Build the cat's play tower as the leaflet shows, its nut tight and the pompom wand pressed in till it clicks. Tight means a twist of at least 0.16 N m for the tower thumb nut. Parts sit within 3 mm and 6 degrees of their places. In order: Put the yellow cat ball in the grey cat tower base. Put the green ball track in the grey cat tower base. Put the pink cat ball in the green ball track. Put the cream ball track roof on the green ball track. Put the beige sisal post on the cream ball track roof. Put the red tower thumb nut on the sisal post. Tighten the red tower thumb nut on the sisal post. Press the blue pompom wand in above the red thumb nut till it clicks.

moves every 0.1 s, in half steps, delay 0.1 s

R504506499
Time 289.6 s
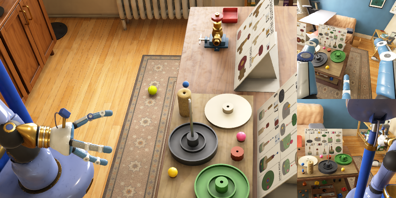C546 R442718426595530504493537407142t500418647i571541647m429541647e335684481

B502505500
B508516500
R508502501 B516529500
B521539500
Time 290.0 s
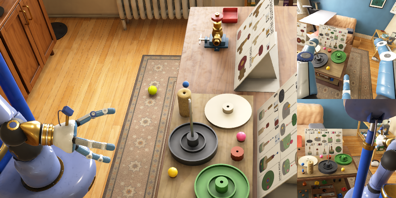C546 R444718428596529504493537408142t500418647i571541647m429541647e337684483

B523543500
B521541500
B517532500
B510518500
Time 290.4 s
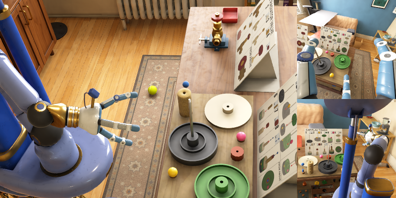C546 R460718442595529504493537407142t500418647i571541647m429541647e352684496

hold
hold
hold
hold
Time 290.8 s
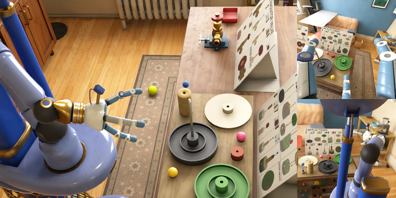C546 R463718445596529504493537407142t500418647i571541647m429541647e356684500

hold
hold
hold
hold
R509522503493498507500t500505500i495497500m505497500
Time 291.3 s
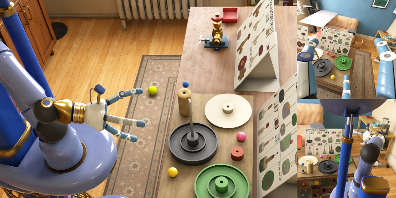C546 R464718446596529504493537407142t500418647i571541647m429541647e356684500

R513540508486494514500t500511500i491495500m509495500
R518548511483492519500t500511500i490494500m510494500
R518552511481490521500t500509499i491495499m509495499
R518556513477488524500t500507500i491495500m509495500
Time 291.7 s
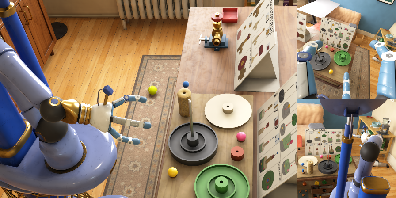C546 R466726448591540505494526404124t500430647i561535647m439535647e358683499

R521560515478486526500t500505500i490494500m510494500
R521562517478486526500t500506500i490494500m510494500
R521564517478484526500t500507500i490494500m510494500
R519566519478484526500t500508500i490494500m510494500
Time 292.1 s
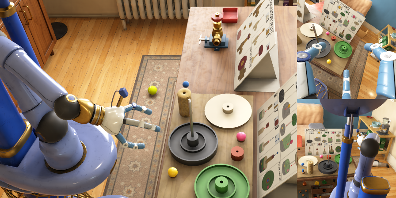C546 R469739452582557505500508400101t500438647i549528647m451528647e363681496

R519568519480482525500t500508500i490494500m510494500
R518568522480482525500t500508500i490494500m510494500
R518570522480482525500t500508500i489494500m511494500
R516572524482482527500t500509500i489494500m511494500
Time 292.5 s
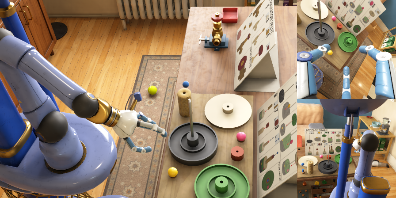C546 R472754457569572504514493401075t500448647i537521647m463521647e371678492

R514574524482480527500t500511500i495497500m505497500
R512578524482480525500t500512500i496498500m504498500
R510584525484480527500t500512500
R510590525486480527500t500503499i494496498m506496498
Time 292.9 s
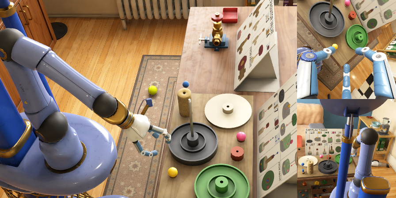C546 R474771462553585502530484406054t500462647i529517647m471517647e381676486

R512592524488480524500t500510497i484491494m516491494
R513588520489484520500t500502500i498499500m502499500
R515580516492488515500t500509498i493496498m507496498
R516564512497492509500t500499502i509505503m491505503
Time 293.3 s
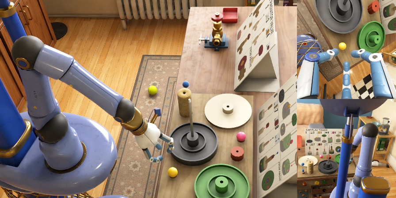C546 R475790467539592501545482413036t500469646i520512645m480512645e398677475

R516548510t500498501i507504502m493504502
R511526506
hold
R507504503500500500500
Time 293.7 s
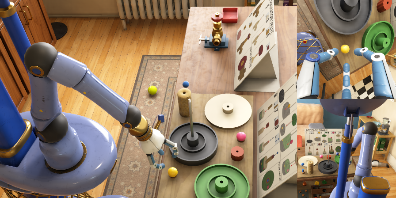C546 R476798468536593501548483414046t500468646i527515647m473515647e408679469

hold
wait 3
R509506503
R509508503
hold
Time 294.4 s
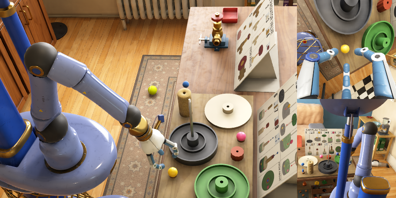C546 R476798468536593501548483414047t500468646i527516647m473516647e408679468

hold
hold
R510522498
R511540494498500500500
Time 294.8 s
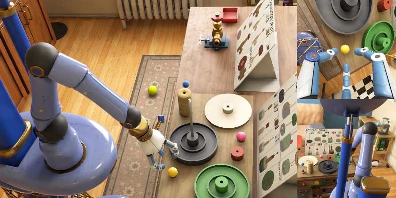C546 R477799468536593501548482414047t500468646i527516647m473516647e408679468

R511550492
R511552494498500502500
R513552494
R514548496498500500500
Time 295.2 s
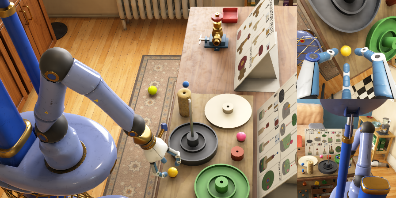C546 R478809466535594500548482414047t500468646i527516647m473516647e418683466

R512538498
R510528498
R506518499
hold
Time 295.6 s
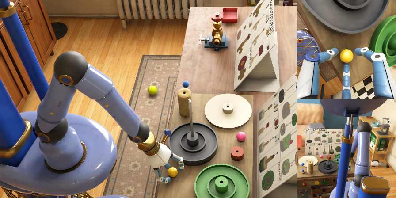C546 R480816465535594500548482414047t500468646i527516647m473516647e427687465

hold
Rt500502500i498499500m503499500
Rt500505500i496497500m504497500
Ri496497500m504497500
Rt500505500i496497500m504497500
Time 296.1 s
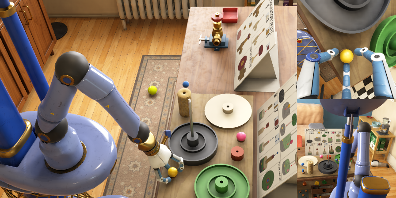C546 R480817465535594500548481414043t500470646i526515647m475515647e427687465

Rt500505500i495498500m504498500
Rt500501500i498499500m502499500
Rt500503499i495497498m505498498
Rt500503498i494496497m505497497
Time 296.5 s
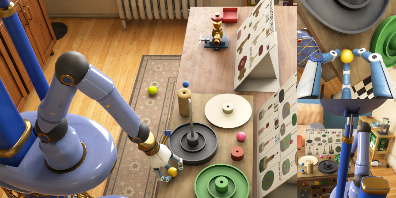C546 R480817466535594500548481414034t500475647i522513647m479512647e427687465

Rt500504498i494496497m505497497
Rt500505498i493496497m506497498
Rm505498498
hold
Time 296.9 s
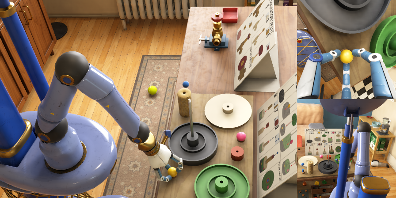C546 R480817465535594500548481414032t500475646i521512646m480511646e427687465

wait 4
R504502499
hold
hold
R505480503504492501500
R506456509506482501500
R509440521506474501500i493495497m506497498
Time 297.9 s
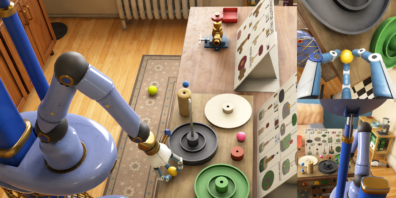C546 R480815466535594501550483415032t500476646i521512646m480511646e425687464

R514436538509470503500t500506498i492494497m507496498
R517440554509468505500t500507498i491494496m508496497
R517446566509466507500
R516458578507464507500t500507497
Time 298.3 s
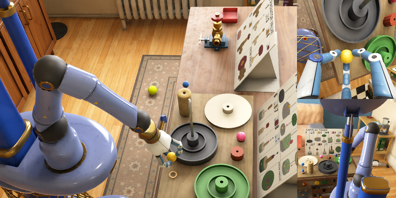C546 R481801473531594512567487427032t500476646i521512646m480511646e414683458

R517472582507464507500
R517492580507464509500
R517510572507466509500
R519526556505470507500t500505498i492494496m506496497
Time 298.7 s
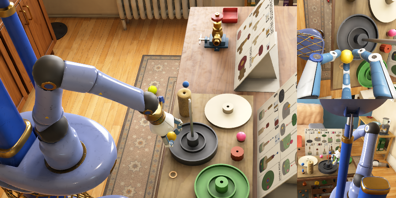C546 R482794490521595522584494447031t500476646i521512646m480511646e416684458

R516538540505474505500t500504499i494495497m505497498
R514540522505482503500
R509536509503486504500
R505522503t500505498i494496497m504498498
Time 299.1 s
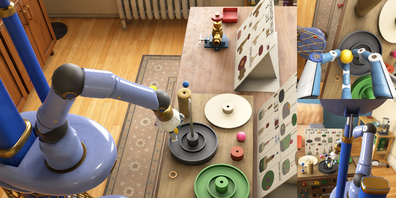C546 R485801499511595528593500463032t500475646i521511646m480511646e427690454

hold
hold
hold
hold
